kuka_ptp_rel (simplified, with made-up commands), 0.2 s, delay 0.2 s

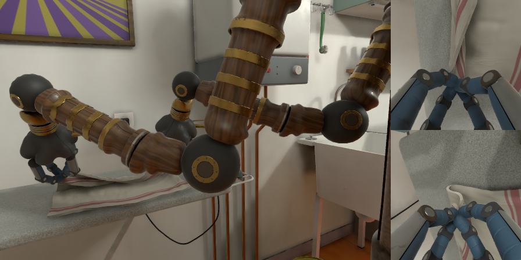R joints -79 26 28 87 -35 -88 -80, 548 303 958, 52 3 -85, -50 82 -28, 0, tips 0 -7 177, 16 4 177, 3 4 168, -9 4 178. L joints 69 13 -20 103 33 -95 4, 563 638 959, 55 -8 -83, -61 -71 -34, 0, tips 0 9 171, 13 6 175, 1 -7 176, -12 3 176. Torso joints 501. Camera -236 591 1181, 88 -44 -15, -45 -89 -4

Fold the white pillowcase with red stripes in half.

R: PTP_REL {A1 -2.47, A2 -2.82, A3 -2.36, A4 0.08, A5 -4.32, A6 2.10, A7 5.77}
L: PTP_REL {A1 2.57, A2 -2.89, A3 2.91, A4 -0.67, A5 5.88, A6 2.10, A7 -6.40}
